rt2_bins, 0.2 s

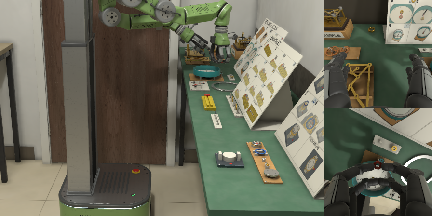R 547 17 73, 0 0 -100, 42 -91 0, 13, tips 18 -14 131, 18 14 131, -18 6 129, -18 -6 129. L 500 268 95, 82 -3 -57, -4 -100 0, 126, tips 18 79 144, 18 -79 144, -18 -79 144, -18 79 144. Base. Camera 267 -2130 587, 0 94 -33, 100 0 2

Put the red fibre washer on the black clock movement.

0 100 123 127 128 128 128 255 128 128 128 128 128 128 128 128 128 128 128 128 128 128 128 128 128 128 0 128 128 128 128 128 128 128 128 128 128 128 128 128 128 128
